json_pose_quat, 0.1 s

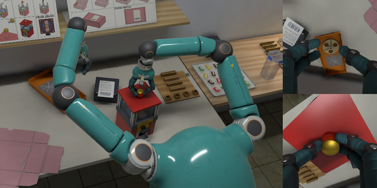R 428 88 256, 0 0 -100, 44 90 0, 20, tips 0 -19 145, 12 17 146, -12 19 147. L 577 324 292, 0 0 -100, -21 98 0, 31, tips 0 25 145, 12 -24 147, -12 -24 146. Base. Camera -530 587 1318, 63 -33 -70, -36 -93 12
{"right": {"position": [0.428, 0.088, 0.256], "rotation": [0.000, 0.224, 0.974, 0.002], "gripper": 0.020, "thumb": [0.000, -0.019, 0.145], "index": [0.012, 0.017, 0.146], "middle": [-0.012, 0.019, 0.147]}, "left": {"position": [0.577, 0.324, 0.292], "rotation": [0.000, -0.104, 0.995, 0.001], "gripper": 0.031, "thumb": [0.000, 0.025, 0.145], "index": [0.012, -0.024, 0.147], "middle": [-0.012, -0.024, 0.146]}, "base": [0.000, 0.000, 0.000]}

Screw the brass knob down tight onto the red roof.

{"right": {"position": [0.429, 0.088, 0.255], "rotation": [-0.002, 0.450, 0.893, -0.002], "gripper": 0.002, "thumb": [0.000, 0.004, 0.134], "index": [0.012, 0.001, 0.139], "middle": [-0.012, -0.001, 0.139]}, "left": {"position": [0.578, 0.325, 0.292], "thumb": [0.000, 0.024, 0.145]}}
